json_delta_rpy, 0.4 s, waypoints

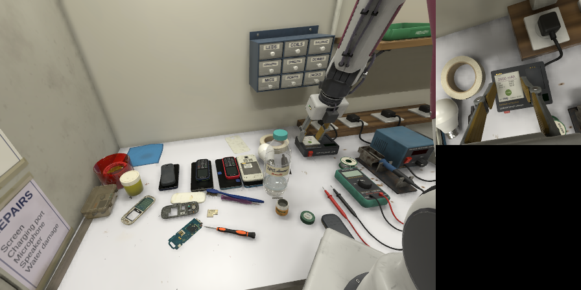R 291 -519 61, 24 -27 -93, -76 -65 -1, 56. Camera 145 178 457, 55 -64 -54, -79 -61 -8

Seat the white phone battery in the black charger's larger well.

{"arm": {"position": {"x": 0.1, "y": -0.1, "z": -0.9}, "rotation": {"roll": -0.1, "pitch": 0.1, "yaw": 0.0}, "grip": 0.47}}
